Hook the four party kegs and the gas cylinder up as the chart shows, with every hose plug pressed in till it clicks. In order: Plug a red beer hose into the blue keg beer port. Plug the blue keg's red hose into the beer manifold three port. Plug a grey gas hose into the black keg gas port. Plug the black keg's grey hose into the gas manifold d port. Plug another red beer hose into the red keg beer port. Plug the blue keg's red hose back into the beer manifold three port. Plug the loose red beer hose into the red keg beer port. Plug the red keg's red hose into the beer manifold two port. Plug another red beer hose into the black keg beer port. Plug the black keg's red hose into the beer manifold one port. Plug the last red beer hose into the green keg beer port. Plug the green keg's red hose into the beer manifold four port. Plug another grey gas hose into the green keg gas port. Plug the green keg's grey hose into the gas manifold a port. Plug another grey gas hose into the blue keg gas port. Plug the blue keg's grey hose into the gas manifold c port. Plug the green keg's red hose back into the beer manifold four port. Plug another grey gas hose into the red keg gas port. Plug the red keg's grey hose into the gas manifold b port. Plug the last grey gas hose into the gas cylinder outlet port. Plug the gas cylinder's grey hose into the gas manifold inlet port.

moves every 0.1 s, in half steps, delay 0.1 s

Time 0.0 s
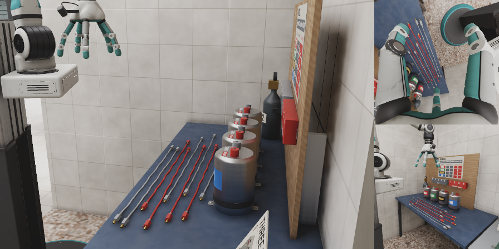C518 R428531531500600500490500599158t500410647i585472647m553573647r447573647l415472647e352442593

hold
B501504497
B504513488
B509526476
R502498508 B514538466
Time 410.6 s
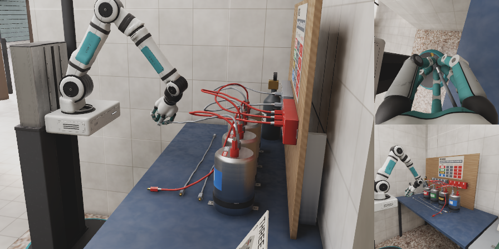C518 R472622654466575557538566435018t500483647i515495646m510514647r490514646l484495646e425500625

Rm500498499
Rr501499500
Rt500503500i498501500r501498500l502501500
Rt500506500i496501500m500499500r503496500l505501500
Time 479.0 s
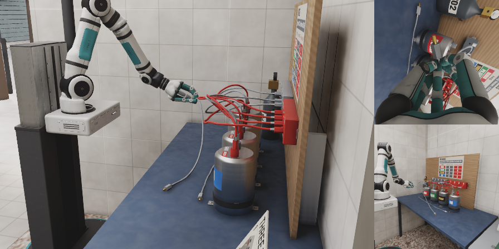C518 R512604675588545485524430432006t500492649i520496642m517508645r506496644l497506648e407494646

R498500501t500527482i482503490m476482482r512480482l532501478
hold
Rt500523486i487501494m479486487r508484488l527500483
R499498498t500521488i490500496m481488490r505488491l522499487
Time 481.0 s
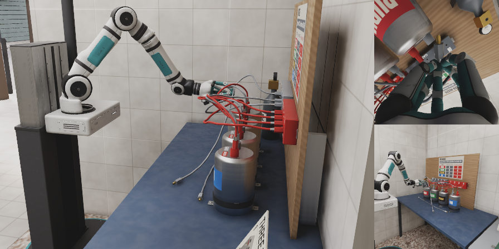C518 R557593665597512480512401498008t500492649i521498642m517510646r507496644l497506648e434508651

R560466483452498505500m471472470
R558476484459498505500
R551484484466500506500
R533490490477500504500
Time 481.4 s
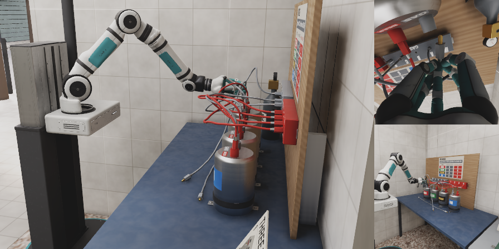C518 R570587662597508478515406531008t500492649i521499642m516511646r507496644l497506648e439511650

R518494494489500502500
hold
R499496498
R496498498500500500500
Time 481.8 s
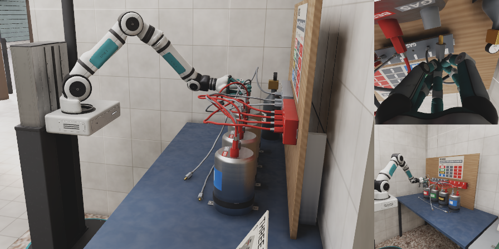C518 R574586661597508477517409539008t500492649i521499642m516511646r507496644l497506648e441513650

hold
R499498498
hold
hold
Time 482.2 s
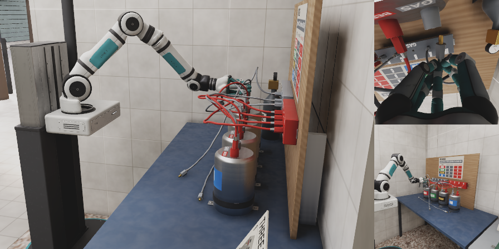C518 R574586661597508477517409539008t500492649i521499642m516511646r507496644l497506648e441514650

hold
hold
hold
hold
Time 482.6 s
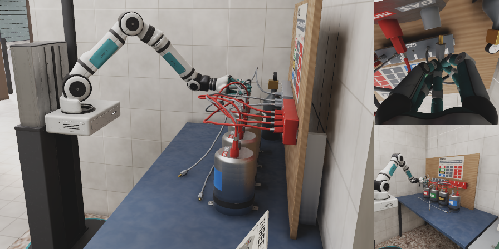C518 R574587661597508477517409539008t500492649i521499642m516511646r507496644l497506648e441514650

R497498499490500499500
R497500499480500498500
R498502501476500498500
R498500501476500498500
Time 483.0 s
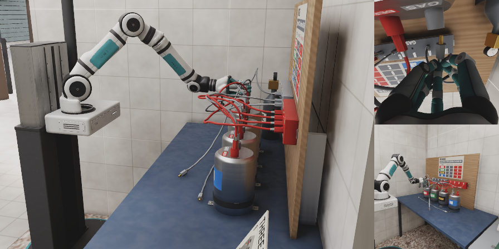C518 R574587661597505477516413547008t500492649i521499641m516511646r507496643l497506648e442514650

R497498499483500498500
R498498497492500498500
R498498497497500499500
hold
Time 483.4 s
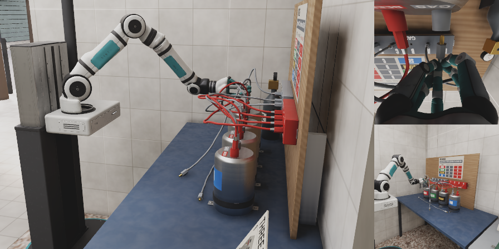C518 R574587661597501476515419557008t500492649i521500641m516512646r507496643l497506648e443516651

hold
hold
R499500498496500500500
R501502497493500500500
R499506498496500500500
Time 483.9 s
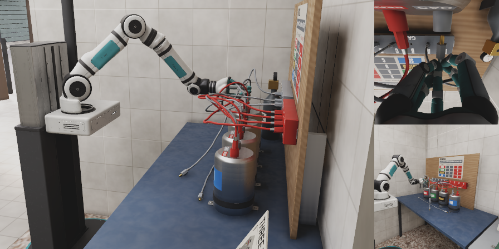C518 R574588661597501476515420558008t500492649i521500641m516512646r507496643l497506648e444516651

R499506498
R497508499
R496510498
R496508498
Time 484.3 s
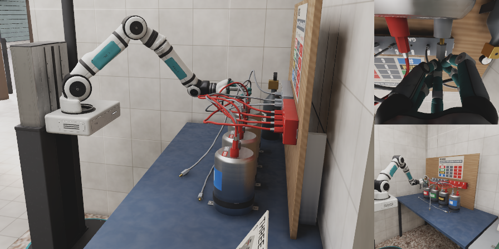C518 R575590661597501476515421559008t500492649i521500641m516512646r507496644l497506648e445518651

R499506498
hold
hold
R499504498
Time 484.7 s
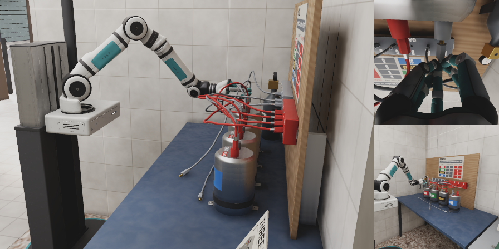C518 R574590661597500476515421559008t500492649i521500641m515512646r507496644l497506648e445518652

hold
hold
hold
hold
hold
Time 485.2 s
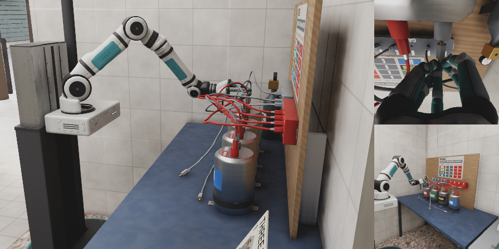C518 R575590661597500476515421559008t500492649i521500641m515512646r507496644l497506648e445518652

hold
hold
hold
hold
hold
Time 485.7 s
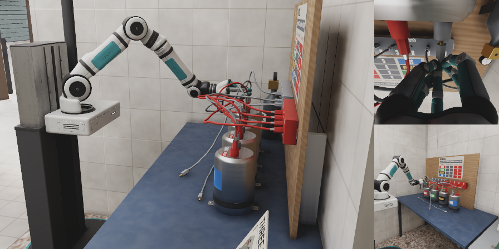C518 R575590661597500476515421559008t500492649i521500641m516512646r507496644l497506648e445518652

hold
hold
hold
hold
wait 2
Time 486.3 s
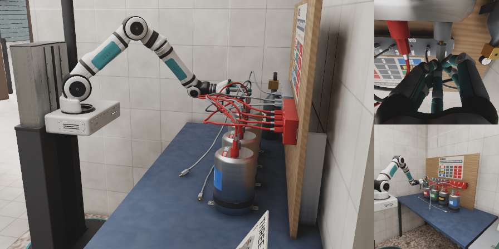C518 R575590661597500476515421559008t500492649i521500641m516512646r507496644l497506648e445518652

hold
hold
hold
hold
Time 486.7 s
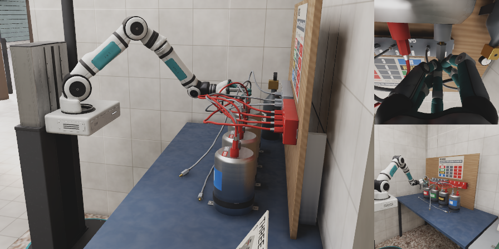C518 R575591661597501476515421559008t500492649i521500641m516512646r507496644l497506648e446518652

hold
hold
hold
hold
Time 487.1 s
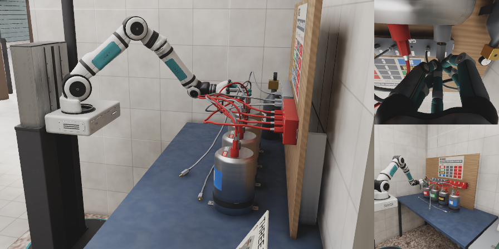C518 R575591661597501476515421559008t500492649i521500641m516512646r507496644l497506648e446518652

hold
R496506498
R496514498
R497522499
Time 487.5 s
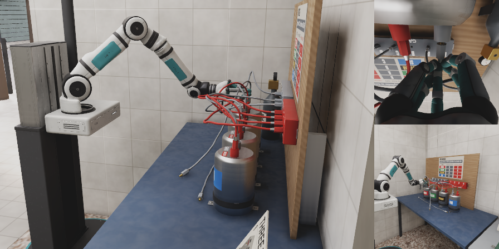C518 R574591661597500476515421559008t500492649i521500641m516512646r507496644l497506648e446518652

R499528498
R499532498t500534474
R499528498
R499526498
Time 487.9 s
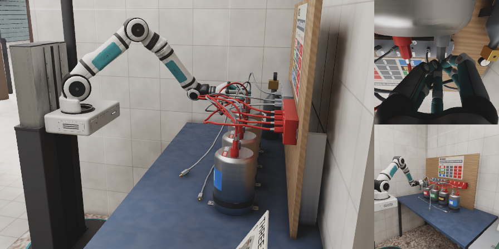C518 R574593661597499476514421559007t500492649i520501641m515513647r507497644l497506648e447520652

R499524498
R499516498
R499506498
R499502498
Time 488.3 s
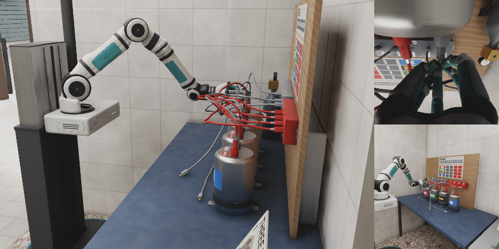C518 R574593661597499476514420559007t500492649i520501641m515513647r507497644l497506648e447520652

R499500498
R499500498
hold
R499500498
